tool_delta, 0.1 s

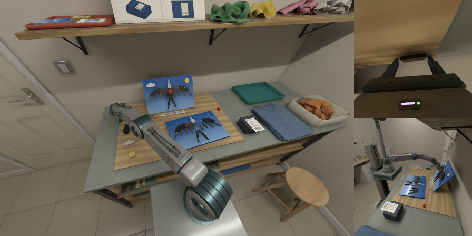R -426 687 751, -5 64 76, -100 1 -7, 78. Base. Head -14 47. Camera 1543, 0 73 68, 100 0 0

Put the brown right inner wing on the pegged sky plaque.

R500500500499501501486 B500500500 E500500
